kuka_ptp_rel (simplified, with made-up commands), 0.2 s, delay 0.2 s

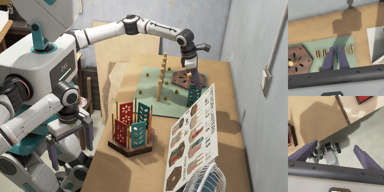R joints 99 74 -74 129 -72 107 -91, 319 -299 147, 0 0 -100, -50 -87 0, 128. L joints 106 34 -101 63 88 -79 35, 669 305 142, 34 10 -94, 12 -99 -6, 15. Torso joints 265. Base. Camera 735 -1008 948, -20 80 -56, 96 27 4

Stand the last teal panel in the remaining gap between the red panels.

R: PTP_REL {A1 0.04, A2 -0.03, A3 0.03, A4 -0.01, A5 0.05, A6 0.05, A7 0.04}
L: PTP_REL {A1 -1.95, A2 0.39, A3 -0.50, A4 0.58, A5 -0.99, A6 2.15, A7 0.72}
